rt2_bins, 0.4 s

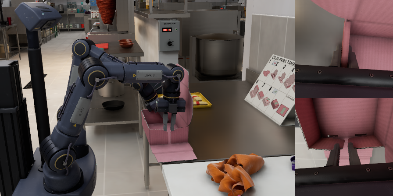R 491 -132 875, -8 0 -100, 99 6 -8, 18. L 516 112 824, 52 3 -85, 5 -100 0, 10. Base. Camera 293 -1349 1366, 9 95 -28, 99 -10 -2

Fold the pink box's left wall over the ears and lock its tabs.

0 128 128 128 128 128 128 210 128 129 125 128 128 129 234 128 128 128
